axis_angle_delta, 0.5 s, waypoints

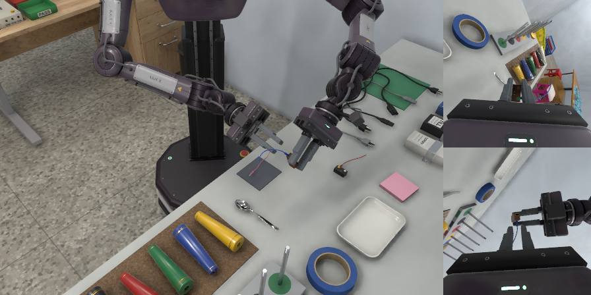R 597 148 185, 82 58 -3, -42 63 65, 16. L 656 192 181, 57 -58 -58, -7 -74 67, 18. Camera 1262 -37 850, -71 6 -70, 8 100 0

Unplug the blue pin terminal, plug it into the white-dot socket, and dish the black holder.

right position: 2.3 1.5 0.0; rotation: -0.20 -0.98 0.00 0.5; gripper: 0.0
left position: 0.0 0.0 0.0; gripper: 0.0
